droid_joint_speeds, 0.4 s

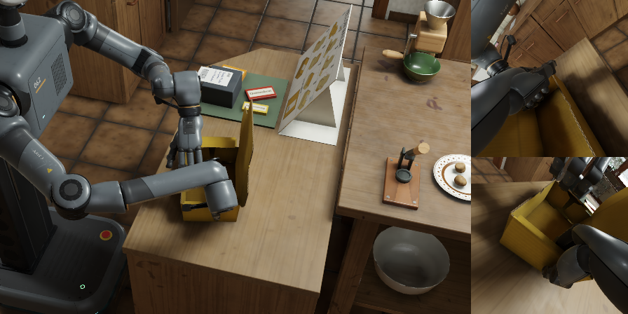R joints 61 42 -52 67 105 -78 -75, 634 -135 833, 4 1 -100, -23 97 0, 5, tips 17 40 122, 25 62 124, 6 62 124, -14 62 121. L joints 41 28 -37 113 56 -82 -13, 528 -28 914, 12 4 -99, -23 97 2, 0, tips 66 -95 79, 27 -82 105, 6 -86 111, -16 -81 107. Torso joints 595. Base. Camera 861 -1195 2179, -12 69 -72, 98 21 4

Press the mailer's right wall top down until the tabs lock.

[0.00, 0.00, 0.00, 0.00, 0.00, 0.00, 0.00, 1.00, 0.000, 0.000, 0.000, 0.000, 0.000, 0.000, 0.000, 0.000, 0.000, 0.000, 0.000, 0.000, 0.16, -0.23, -0.19, -0.35, -0.13, 0.15, 0.01, 1.00, 0.000, 0.000, 0.000, 0.000, 0.000, 0.000, 0.000, 0.002, -0.001, -0.001, 0.003, -0.004, 0.000, 0.000, 0.000, 0.000]
